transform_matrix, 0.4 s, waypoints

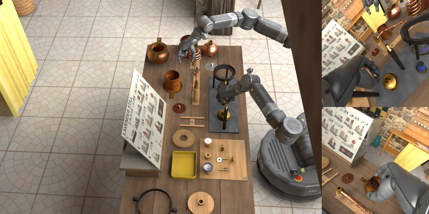R 732 -195 231, 4 26 -96, 100 -2 3, 34, tips 15 13 124, 15 81 126, 6 43 75, -10 40 66, -21 39 60. L 558 44 135, 3 -2 -100, -90 43 -3, 8, tips 15 -35 124, 24 -56 125, 6 -61 125, -10 -42 56, -22 -41 51. Base. Camera 942 1357 1636, -2 -66 -75, -99 10 -5
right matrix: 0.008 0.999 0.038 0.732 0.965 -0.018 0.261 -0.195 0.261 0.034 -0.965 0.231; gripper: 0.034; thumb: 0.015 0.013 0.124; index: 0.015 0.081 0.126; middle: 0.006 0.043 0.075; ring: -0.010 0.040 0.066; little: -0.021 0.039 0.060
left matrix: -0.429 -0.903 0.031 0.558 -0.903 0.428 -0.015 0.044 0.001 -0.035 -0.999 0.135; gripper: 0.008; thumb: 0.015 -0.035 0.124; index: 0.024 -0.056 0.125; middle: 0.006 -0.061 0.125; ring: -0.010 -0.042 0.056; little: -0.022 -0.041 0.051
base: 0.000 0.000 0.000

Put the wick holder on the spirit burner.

right matrix: 0.008 0.999 0.038 0.732 0.965 -0.018 0.260 -0.195 0.260 0.035 -0.965 0.231; gripper: 0.035; thumb: 0.014 0.012 0.125; middle: 0.006 0.043 0.074; ring: -0.009 0.040 0.066; little: -0.021 0.039 0.059
left matrix: -0.429 -0.903 0.035 0.558 -0.903 0.428 -0.018 0.043 0.002 -0.039 -0.999 0.091; gripper: 0.000; thumb: 0.015 -0.049 0.119; index: 0.023 -0.051 0.123; middle: 0.006 -0.054 0.122; ring: -0.011 -0.043 0.055; little: -0.021 -0.041 0.052
